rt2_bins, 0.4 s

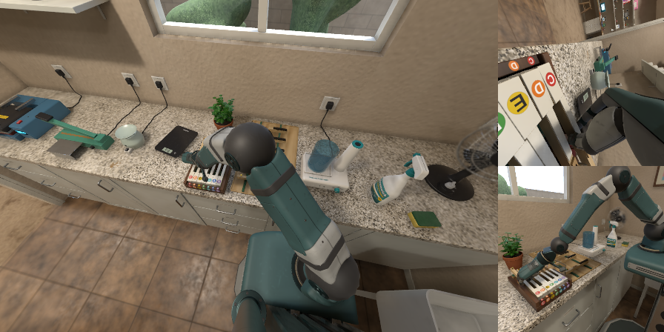R 457 538 72, 57 5 -82, 0 100 6, 2, tips 15 34 124, 16 57 126, 7 45 63. Base. Head 10 56. Camera 10 185 757, 55 10 -83, 17 -98 0

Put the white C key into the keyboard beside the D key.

0 128 128 128 128 128 128 231 127 120 129 127 136 130 128 128 128 128 128 128 128 128
